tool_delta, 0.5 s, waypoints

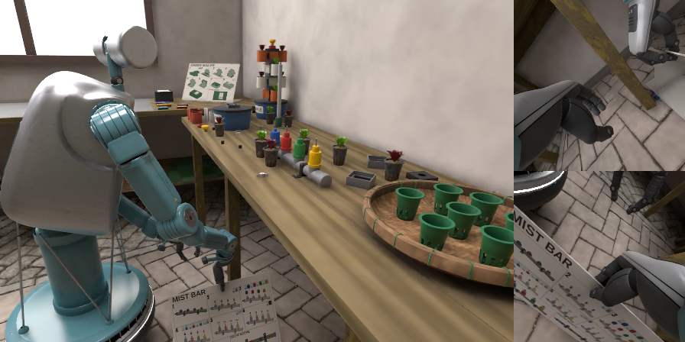R -131 837 960, 15 92 -36, -36 39 85, 0, tips 15 39 124, 22 51 125, 6 51 125. L -280 796 1107, 15 98 9, -85 17 -50, 33, tips 15 -23 124, 24 -71 126, 6 -71 126. Base. Camera 1078, 0 34 94, 100 -1 0

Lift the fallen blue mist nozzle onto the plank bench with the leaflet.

R500504499t502530485i497483492m498484490 L500500500500500500501t500500500 B500500500
